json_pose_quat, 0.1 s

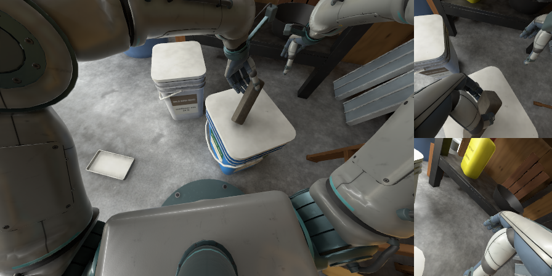R 606 -394 448, 0 1 -100, 94 -33 0, 93, tips 15 -10 122, 21 103 119, 4 105 123, -13 105 119, -28 101 98. L 465 -210 468, -47 -52 -71, -80 -10 59, 34, tips 17 -22 122, 21 -71 123, 5 -71 123, -12 -67 119, -28 -66 108. Camera 114 -8 798, 47 -6 -88, -13 -99 0
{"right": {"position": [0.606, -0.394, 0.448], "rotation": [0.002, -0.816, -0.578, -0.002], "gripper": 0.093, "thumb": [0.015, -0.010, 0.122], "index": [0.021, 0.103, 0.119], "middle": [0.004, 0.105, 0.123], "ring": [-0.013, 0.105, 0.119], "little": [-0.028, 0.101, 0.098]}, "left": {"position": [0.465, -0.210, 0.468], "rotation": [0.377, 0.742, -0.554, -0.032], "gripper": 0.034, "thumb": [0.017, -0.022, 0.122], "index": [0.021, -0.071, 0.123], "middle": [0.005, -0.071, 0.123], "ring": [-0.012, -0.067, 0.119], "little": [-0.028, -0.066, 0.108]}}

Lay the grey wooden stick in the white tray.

{"left": {"position": [0.465, -0.202, 0.488], "rotation": [0.368, 0.741, -0.560, -0.032], "gripper": 0.019, "thumb": [0.017, -0.056, 0.109], "index": [0.020, -0.050, 0.118], "middle": [0.005, -0.059, 0.119], "ring": [-0.013, -0.066, 0.119]}}
